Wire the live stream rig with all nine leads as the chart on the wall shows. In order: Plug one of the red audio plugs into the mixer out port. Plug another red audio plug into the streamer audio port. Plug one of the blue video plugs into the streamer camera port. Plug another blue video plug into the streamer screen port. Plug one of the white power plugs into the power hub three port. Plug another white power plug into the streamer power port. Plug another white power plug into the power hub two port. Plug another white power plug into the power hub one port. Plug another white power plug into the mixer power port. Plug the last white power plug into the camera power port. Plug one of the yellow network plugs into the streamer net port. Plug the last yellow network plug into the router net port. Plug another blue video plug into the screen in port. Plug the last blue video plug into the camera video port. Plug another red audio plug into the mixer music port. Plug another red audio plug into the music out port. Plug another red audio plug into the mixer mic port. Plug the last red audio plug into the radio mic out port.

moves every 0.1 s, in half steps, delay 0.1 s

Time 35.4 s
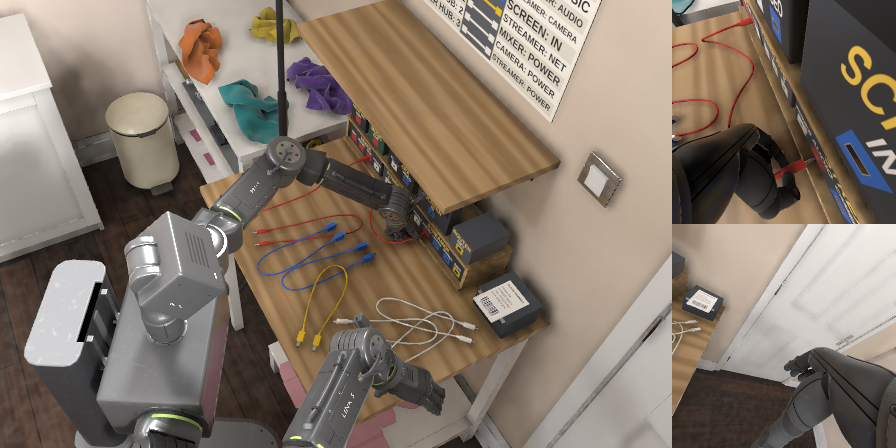C551 R539763367500600500600500497081t513490603i518589604m503590605r489590602l476588586e481708300 L563840511561575476543443430001t516472591i516454593m506462553r491464547l482465543e476766507

L505498502
L505498502
L505496502
hold
hold
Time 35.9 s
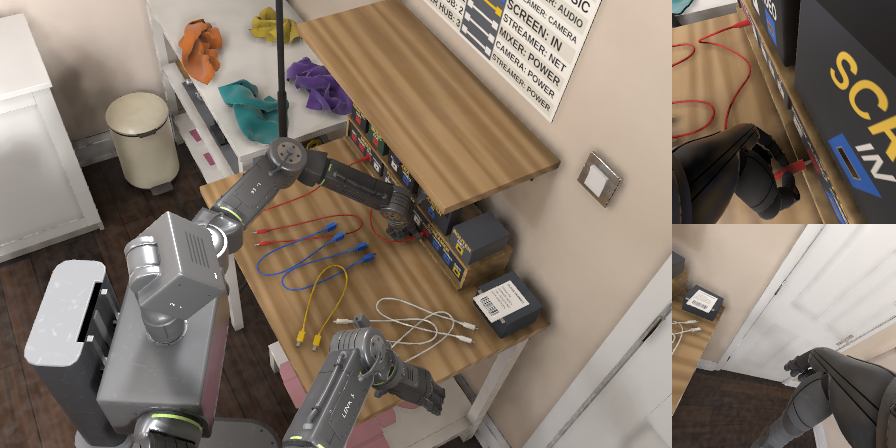C551 R539763367500600500600500497081t513490603i518589604m503590605r489590602l476588586e481708300 L564840511561575476543443430001t515472591i516454593m506462553r491464547l482465543e477767506

hold
L502498499
L502498499499498498500t501490495i501510494
L504498500t502486492i502514490
L507498501t503483490i503516488
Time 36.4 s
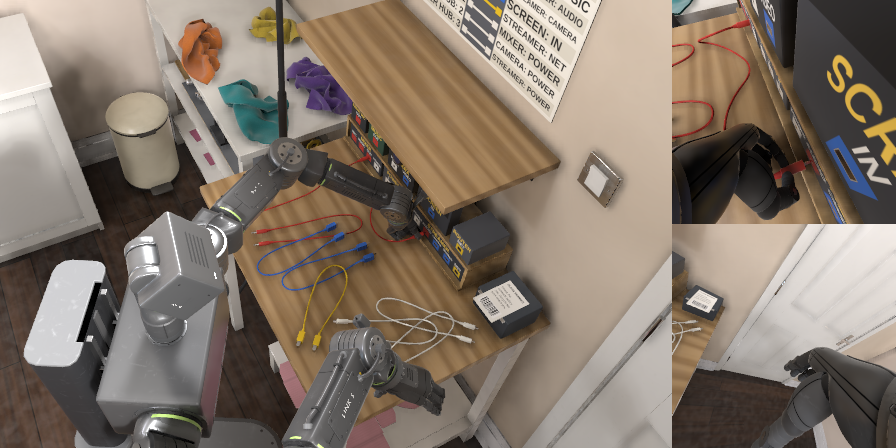C551 R539763367500600500600500497081t513490603i518589604m503590605r489590602l476588586e481708300 L564840511562575477543443430001t515472591i516454592m506462553r491464547l482465543e477767506

L510498502t503481488i504518486
L512498503t504479486i505520484
L512498503t504477484i505521482
L512496503t504475482i506523479
L513496505
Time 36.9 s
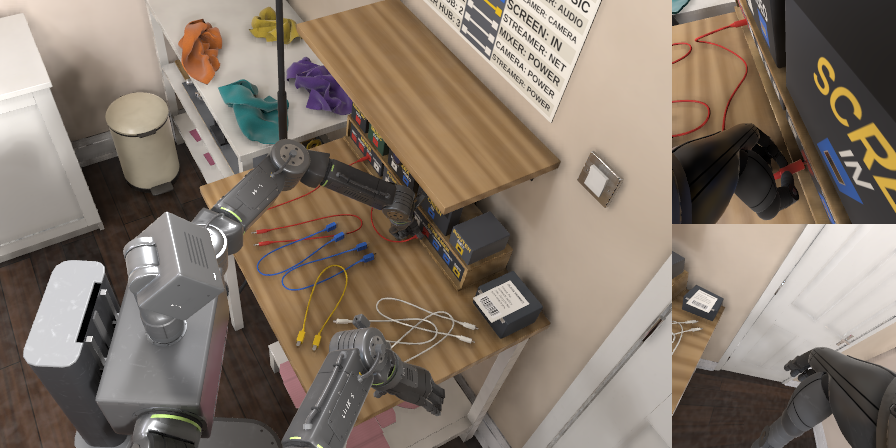C551 R539763367500600500600500497081t513490603i518589604m503590605r489590602l476588586e481708300 L566840512562575477543443430000t514471590i515454592m506462553r491464547l482465543e479767505

L514498507
L513498505
hold
hold
hold
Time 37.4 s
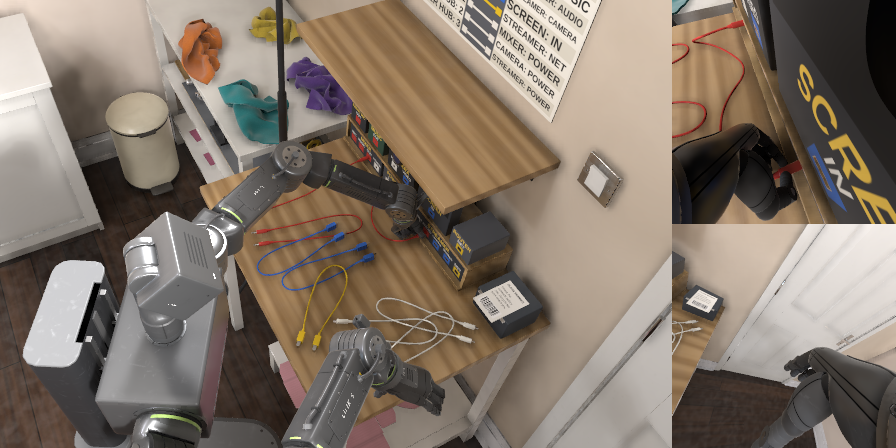C551 R539763367500600500600500497081t513490603i518589604m503590605r489590602l476588586e481708300 L567840513562575477543443430000t514470590i515454593m506462553r491464547l482465543e480767504

L502498499t506478484i506522481
L499498498t505482488i505519485
L497498497t504486492i503515489
L496498495t504488494i503513492
L496496495t503490495i502511493
L496496495t503491496i502510494
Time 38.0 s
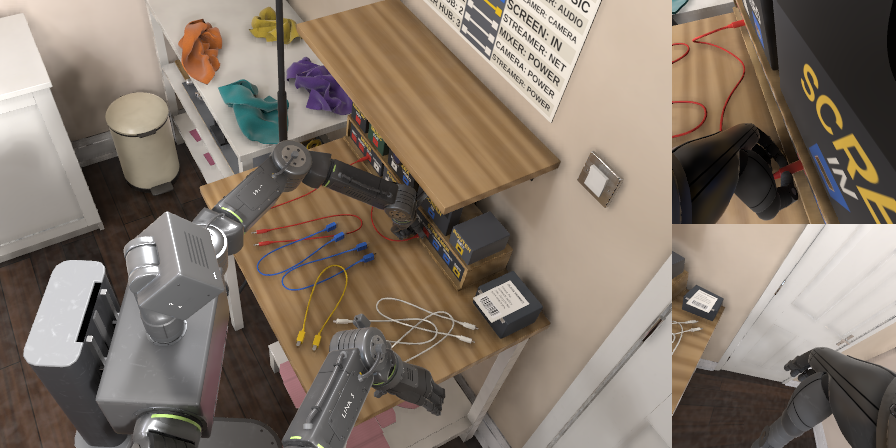C551 R539763367500600500600500497081t513490603i518589604m503590605r489590602l476588586e481708300 L567840513562575477543443430001t515471591i515454592m506462553r491464547l482465543e479767505

L496496495t502492496i502509494
Lt501493497i501508495
Lt501494497i501506496
Li501507496
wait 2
Lt501497499i501504498
Lt499500500i500501500
Lt500501500i500499500
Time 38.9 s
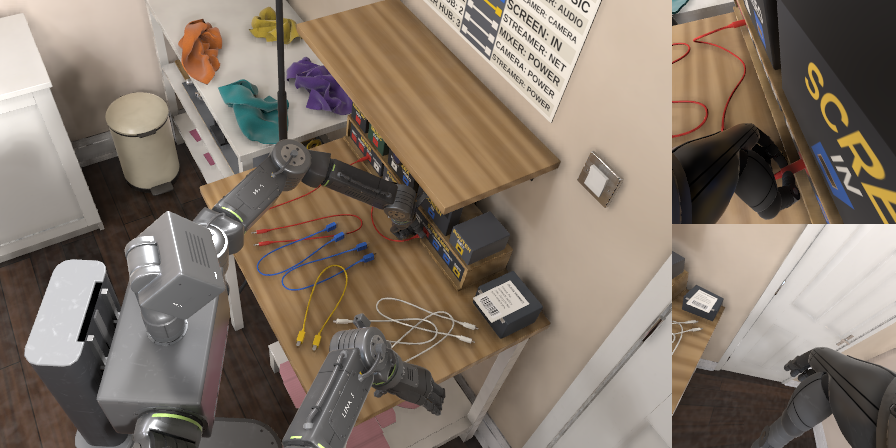C551 R539763367500600500600500497081t513490603i518589604m503590605r489590602l476588586e481708299 L567840512562575476543442430003t516473591i515452593m506462553r491464547l482465543e479767505

Lt500502500i500498500
Lt500502499i500498499
Lt500503500i500498500
Lt499505500i499492499m500501503r500502502l500500501
Lt499503500m500500505r501503503l500502505
Lt499501500i499495499m500500505r500501505l500501504
Li500499500m500500505r500500503l500501502
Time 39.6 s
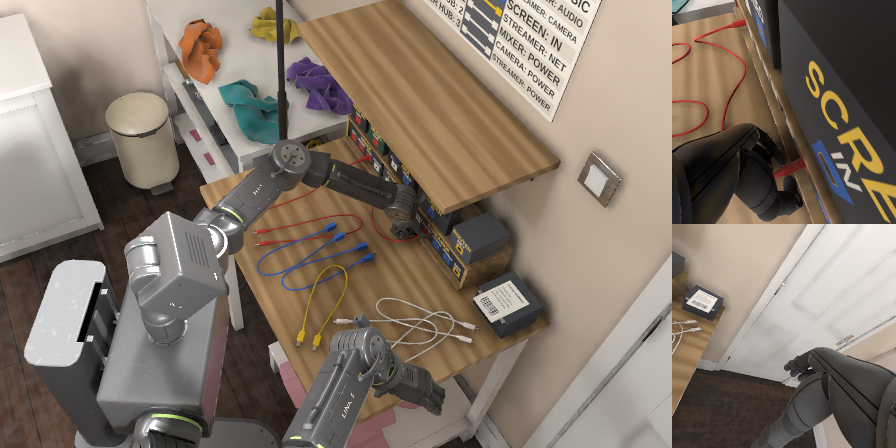C551 R539763367500600500600500497081t513490603i518589604m503590605r489590602l476588586e481708300 L567840512562575477543443430011t515477591i514444592m506463556r492466550l482466546e479767505

L496496500m500501504r500500502l501501502
L491490500m500501504r500500502l501501502
L478480501l501501502
L462464499r500500502
L445450493r500500502l500500501
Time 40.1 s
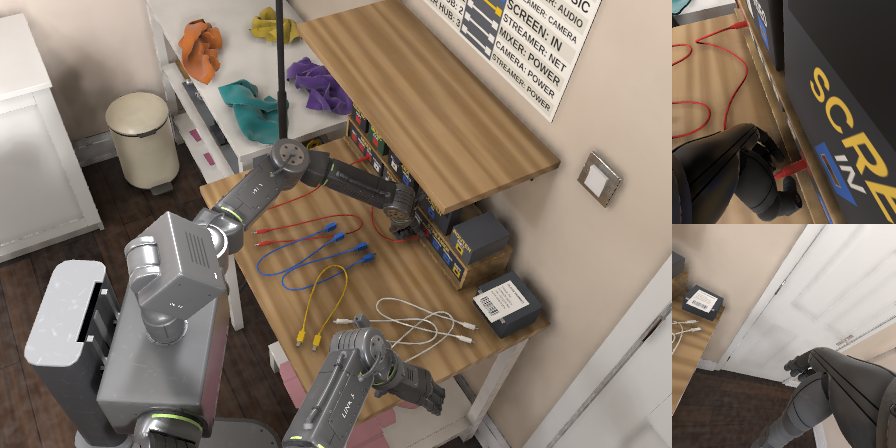C551 R539763367500600500600500497081t513490603i518589604m503590605r489590602l476588586e481708300 L565838512562575477543443430011t515477591i515444592m506464562r492466553l482468549e476766507

L426438484
L415434474
L408432464
L416440462
L433452466
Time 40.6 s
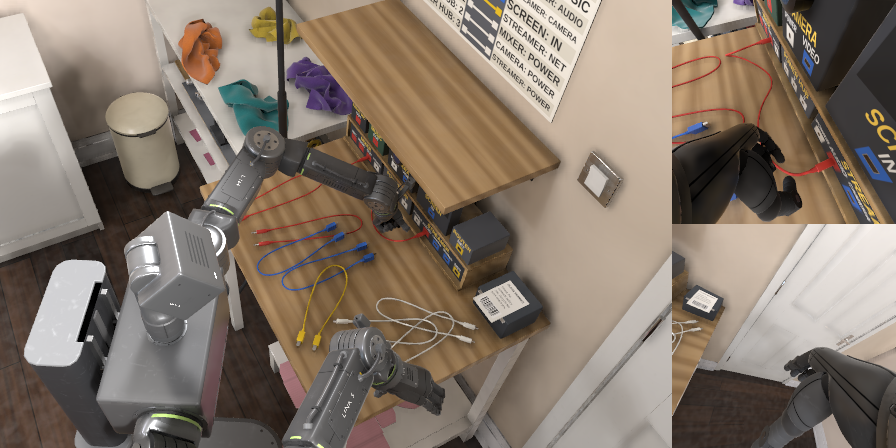C551 R539763367500600500600500497081t513490603i518589604m503590605r489590602l476588586e481708300 L551827509563575477543443430011t515477591i515444592m506464562r492466555l482468550e459763513

L454468474
L473482483
hold
hold
hold
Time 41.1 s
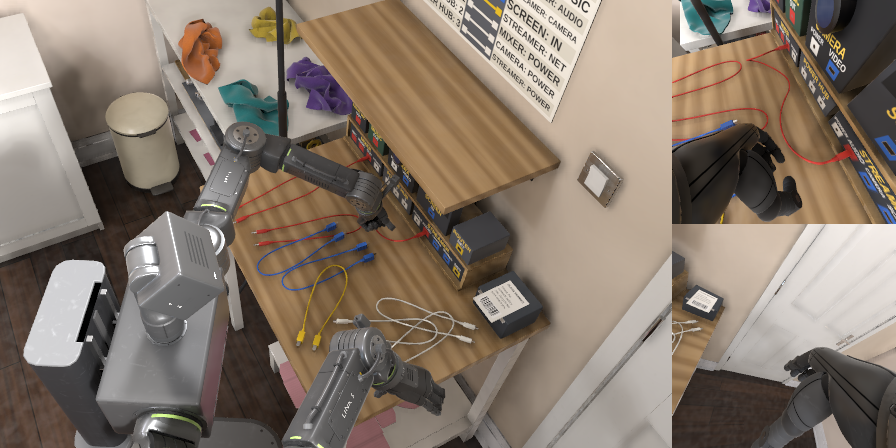C551 R539763367500600500600500497081t513490603i518589604m503590605r489590602l476588586e481708300 L543822505562575477543443430011t515477591i515444592m506464562r492466555l482468550e454763514

hold
L503496486500508500500
L507494471500518500500
L518490440500534500500
L523486412500548500500
L529484385500560500500
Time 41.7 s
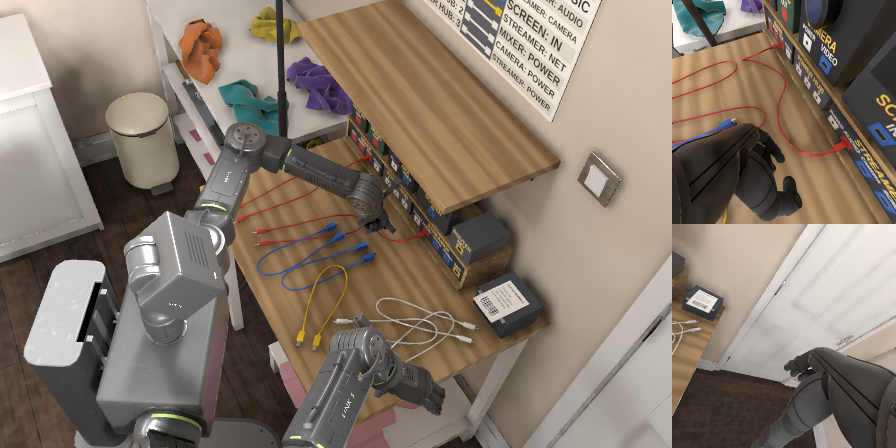C551 R539763367500600500600500497081t513490603i518589604m503590605r489590602l476588586e481708300 L545821499559575470535443426011t515477591i515444592m506464562r492466555l482468550e456763514

L527482371497570499500e546492491
L521484358497574497500e550490489
L515484354494578496500e549490487
L506484349492578492500e546494485
L499484348490578491500e546496485
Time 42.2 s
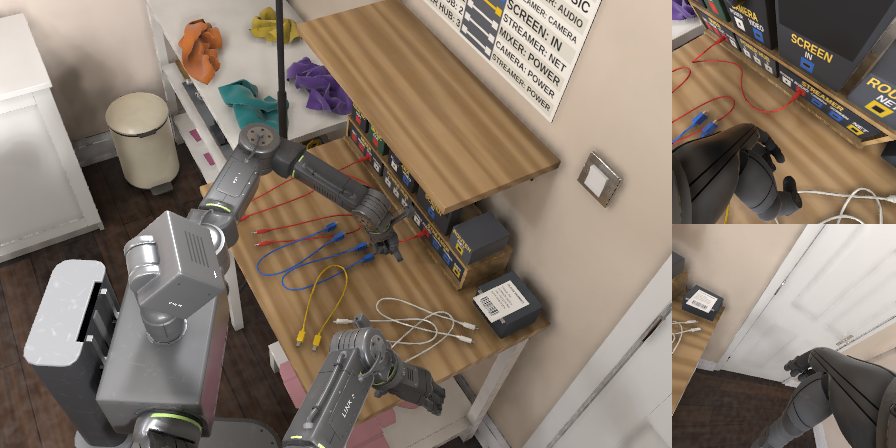C551 R539763367500600500600500497081t513490603i518589604m503590605r489590602l476588586e481707300 L549818473540574445497441419011t515477591i515444592m506464562r492466555l482468550e465761511

L489482350487578490500e540498482
L481480351485578487500e539498483
L473478357484576483500e532498484
L468474361480576480500e528500488
L461470369479574476500e522502490
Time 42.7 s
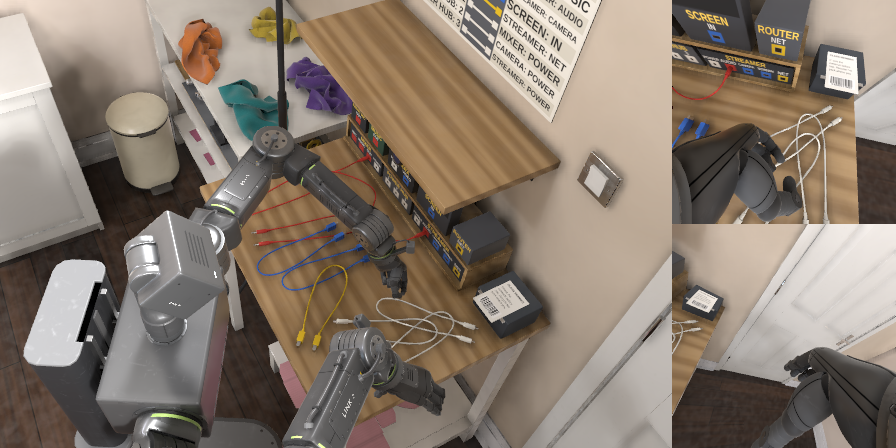C551 R539763367500600500600500497081t513490603i518589604m503590605r489590602l476588586e481707300 L546815444511566426454438437011t515477591i515444592m506464562r492466555l482468550e472761508

L456464379475572474500e516502491
L450458391474570470500
L447454403471566464500
L447450423472560460500
L450450439471552458500
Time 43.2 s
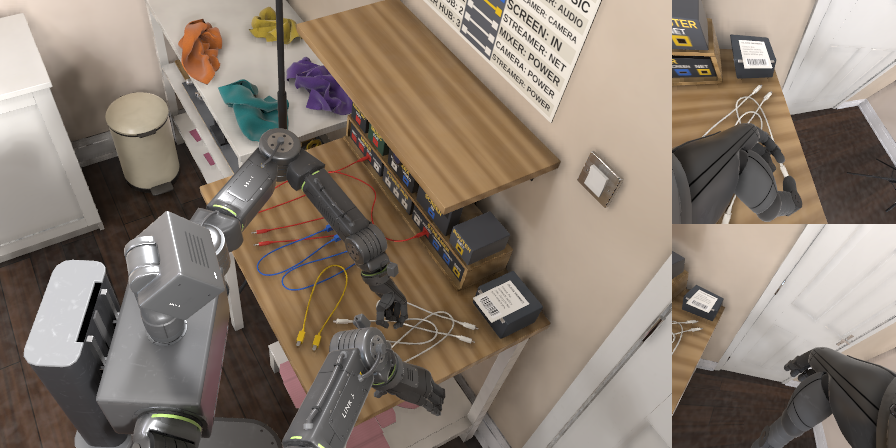C551 R539763367500600500600500497081t513490603i518589604m503590605r489590602l476588586e481707300 L537808421485555418421443477011t515477591i515444592m506464562r492466555l482468550e474762508

L458458459476538465500
L469468474482526473500
L481480486488516483500
hold
hold
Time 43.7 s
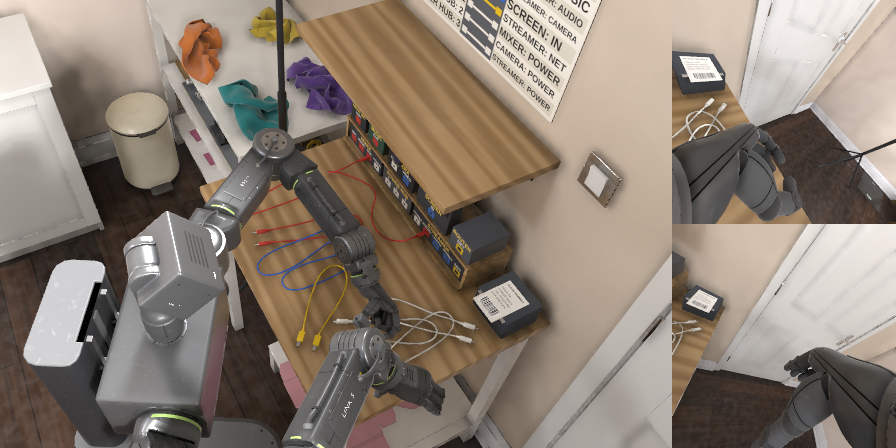C551 R539763367500600500600500497081t513490603i518589604m503590605r489590602l476588586e481707300 L530801414476548415409459502011t515477591i515444592m506464562r492466555l482468550e470763509

hold
hold
hold
B500502501
B498506505
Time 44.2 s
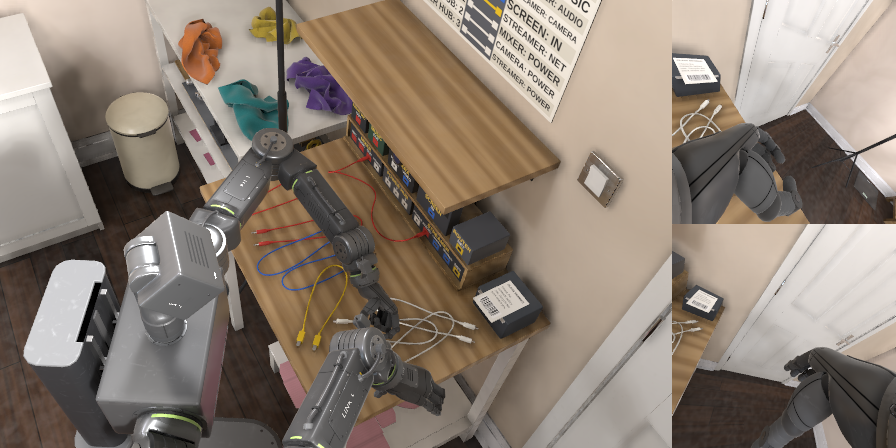C551 R539763367500600500600500497081t513490603i518589604m503590605r489590602l476588586e481707300 L530800414476547415409460504011t515477591i515444592m506464562r492466555l482468550e470763510

B496513511
B494521517
B493528522
B491534528
B489540533
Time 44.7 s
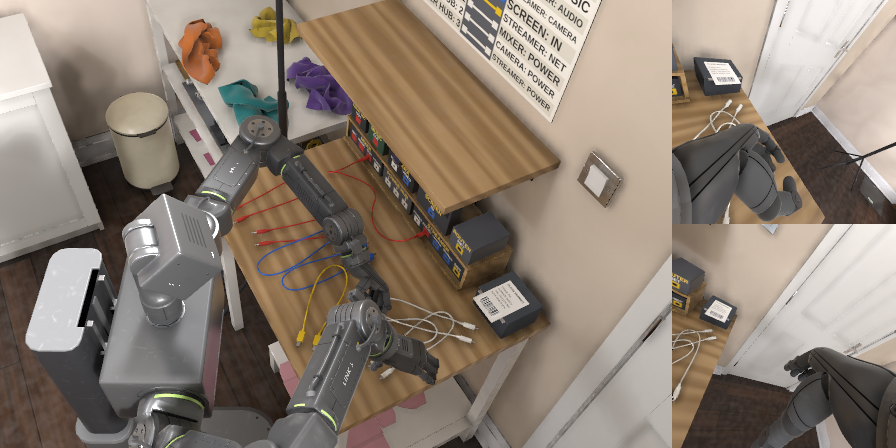C551 R537763387500600500600500504081t513490603i518589604m503590605r489590602l476588586e484707316 L525800434482547414409460497011t515477591i515444592m506464562r492466555l482468550e458763525

B487546537
B485551542
B483555546
B482559549
B481563551
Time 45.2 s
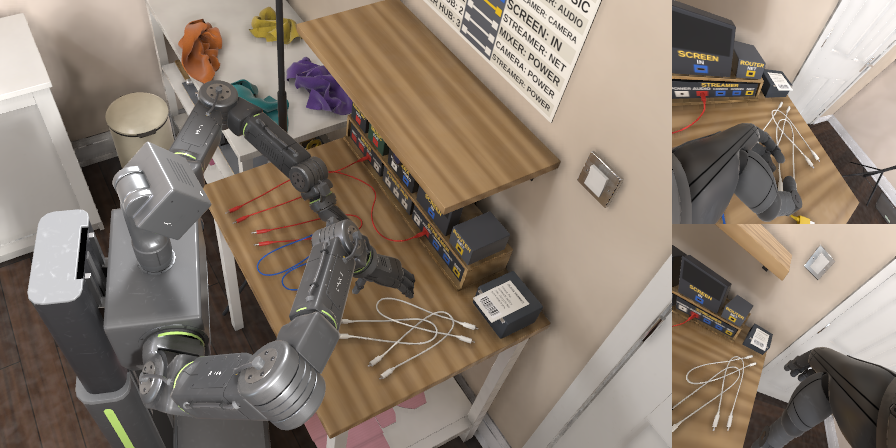C551 R527763433500600500598500520081t513490603i518589604m503590605r489590602l476588586e486707354 L507800477496547412410460483011t515477591i515444592m506464562r492466555l482468550e427763556

B480565553
B480566555
B480567556
B479568556
B479568555
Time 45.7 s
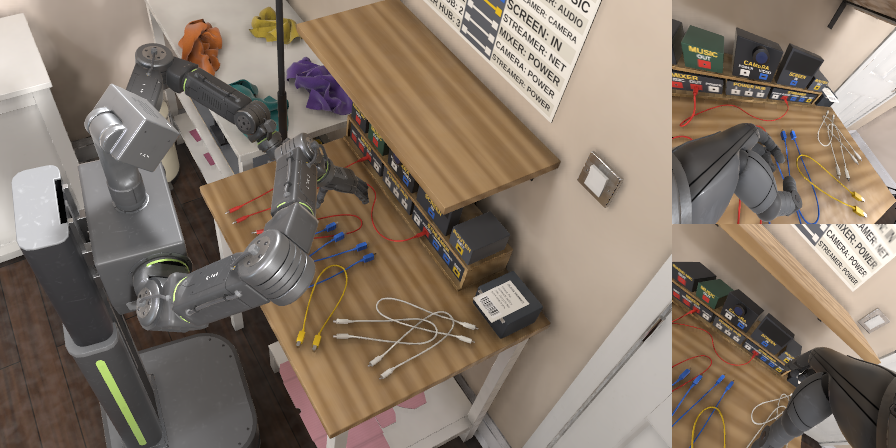C551 R504763488500600500592500539081t513490603i518589604m503590605r489590602l476588586e479707403 L476801528514547413415460465011t515477591i515444592m506464562r492466555l482468550e381763589

B480566554
B481564552
B481561550
B482557547
B484553544
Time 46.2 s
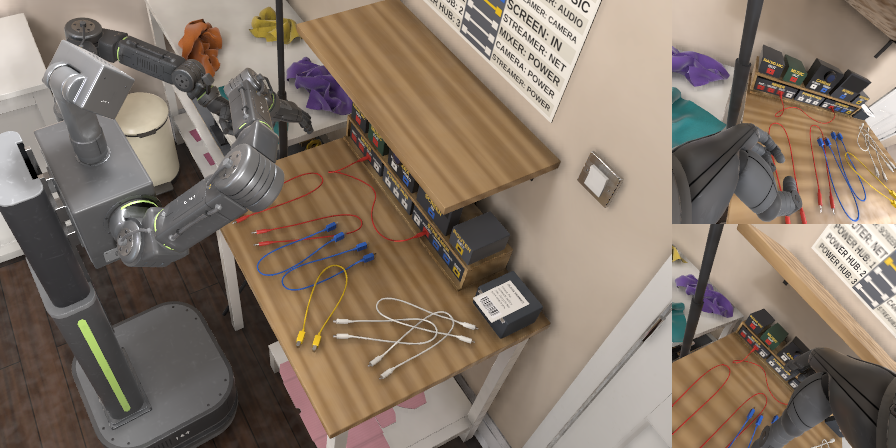C551 R472763535500600500583500556081t513490603i518589604m503590605r489590602l476588586e464707447 L437801569530547417424460450011t515477591i515444592m506464562r492466555l482468550e332763611

B486549540
B488543536
B490537531
B491531525
B493525520
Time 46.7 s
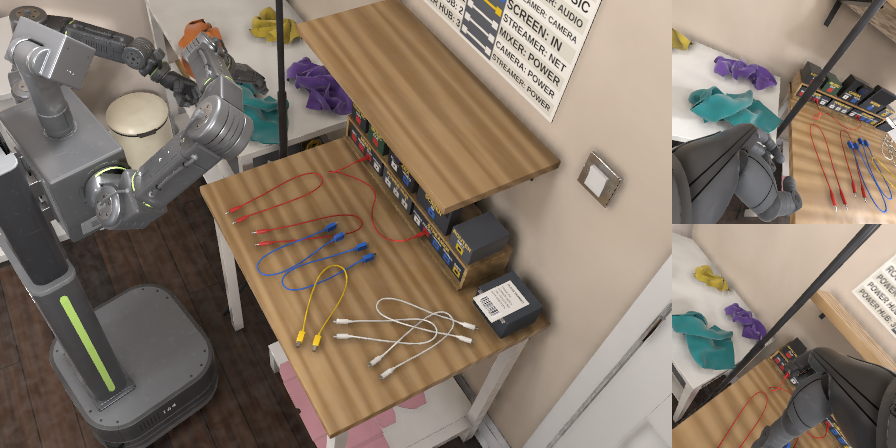C551 R446763563500600500575500566081t513490603i518589604m503590605r489590602l476588586e450708474 L407800591540547421431460440011t515477591i515444592m506464562r492466555l482468550e299763620

B495518515
B498511509
hold
hold
hold
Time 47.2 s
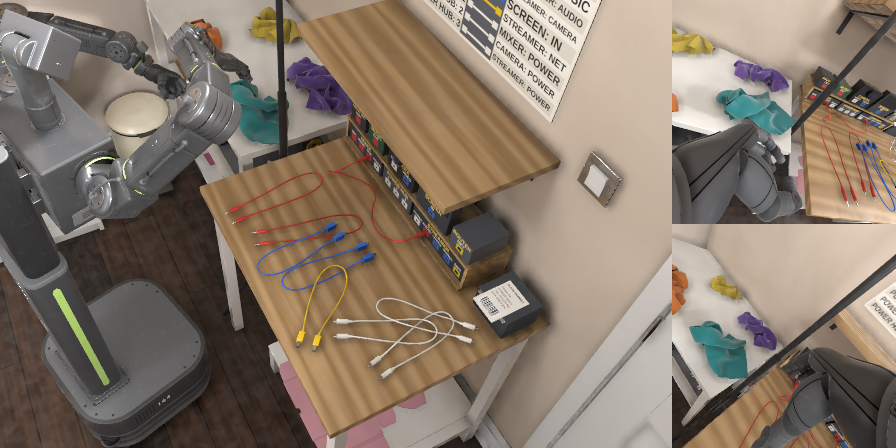C551 R440763568500600500573500568081t513490603i518589604m503590605r489590602l476588586e446708480 L400800596543547423432460438011t515477591i515444592m506464562r492466555l482468550e291763622

hold
hold
hold
hold
hold
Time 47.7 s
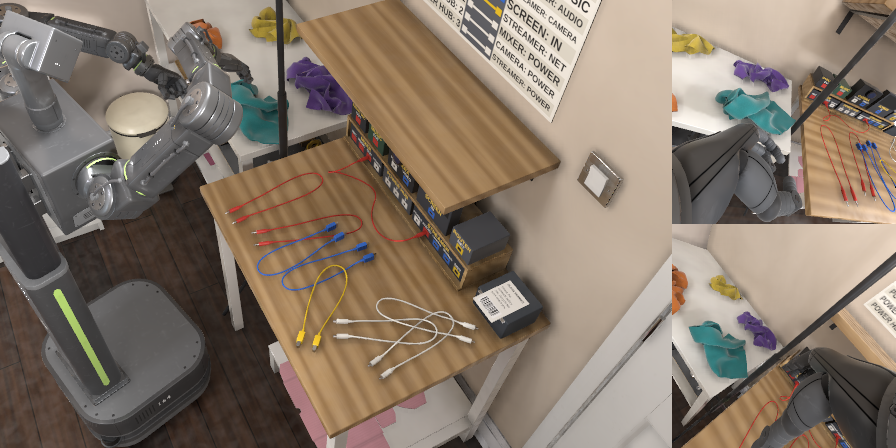C551 R440763568500600500573500568081t513490603i518589604m503590605r489590602l476588586e446707480 L400800596543547423432460438011t515477591i515444592m506464562r492466555l482468550e291763621

hold
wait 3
Rr500497501
Ri501500500m501500500r500480500l501490505
Ri502500500r501451484l504464503
Rm502500500r502449462l506447484
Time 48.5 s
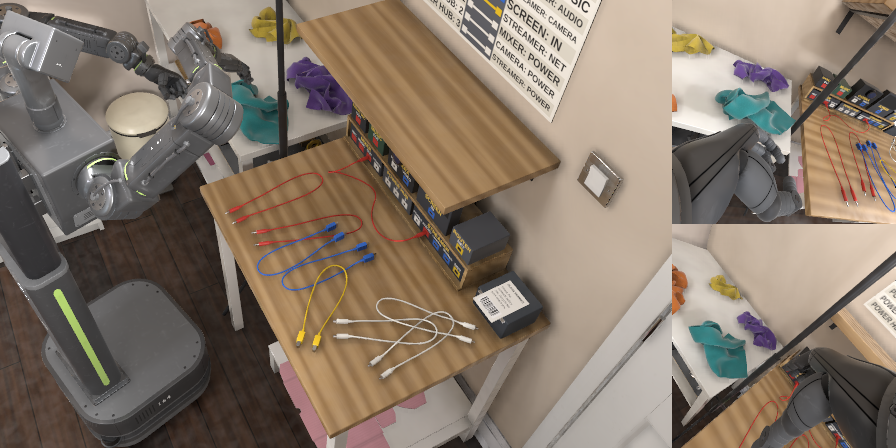C551 R440763568500600500573500568081t513490603i518589604m504590605r489576603l477582589e446707480 L400800596543547423432460438011t515477591i515444592m506464562r492466555l482468550e291763621

Rr502468457l505458462
Rr501491472l502482463
Rl500498479
hold
R501500497r500500498l500501498
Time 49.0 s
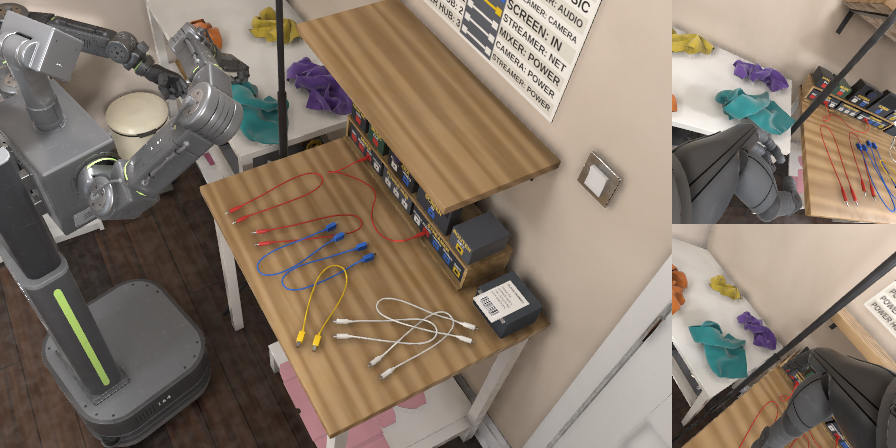C551 R440763568500600500573500568081t513489603i520589604m505590605r491533559l482532552e446707480 L400800596543547423432460438011t515477591i515444592m506464562r492466555l482468550e291763621

R519506498503510503500l501500499
R560520498509532507500r500500498
R619546494517562514500r500500498e540546498
R685580479525596517500e560572493
R741622448529626516500e575598487
